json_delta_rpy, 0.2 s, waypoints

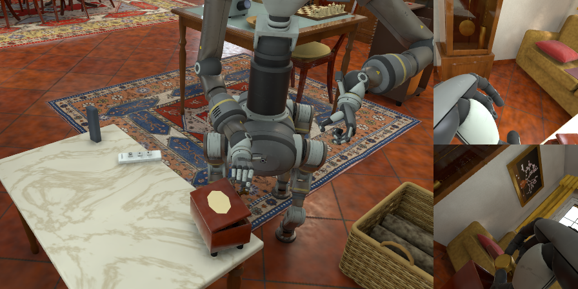R 607 -85 142, 74 -2 -67, 67 10 74, 11, tips 14 22 91, 15 55 92, 5 37 56, -8 35 50, -18 34 45. L 559 116 315, 33 -75 -58, -87 -48 13, 23, tips 14 -15 91, 14 -64 91, 5 -37 62, -8 -34 56, -18 -32 50. Camera 1453 -148 819, -85 -3 -53, -6 100 5

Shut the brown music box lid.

{"right": {"position": {"x": -1.8, "y": 2.4, "z": -11.5}, "rotation": {"roll": -3.8, "pitch": -2.3, "yaw": 1.1}, "grip": 0.12, "thumb": {"thumb_x": 0.1, "thumb_y": 0.2, "thumb_z": -0.9}, "index": {"index_x": 0.4, "index_y": -1.9, "index_z": -0.9}, "middle": {"middle_x": 0.0, "middle_y": 0.0, "middle_z": 3.0}, "ring": {"ring_x": 0.0, "ring_y": -1.0, "ring_z": 2.0}, "little": {"little_x": 0.0, "little_y": -1.0, "little_z": 2.0}}, "left": {"position": {"x": 0.3, "y": -0.2, "z": 0.7}, "rotation": {"roll": 0.0, "pitch": -0.1, "yaw": 0.0}, "index": {"index_x": 0.5, "index_y": 0.5, "index_z": -0.2}, "middle": {"middle_x": 0.0, "middle_y": -0.1, "middle_z": -0.8}, "ring": {"ring_x": 0.0, "ring_y": 0.0, "ring_z": 0.1}, "little": {"little_x": 0.6, "little_y": 0.2, "little_z": -0.6}}}
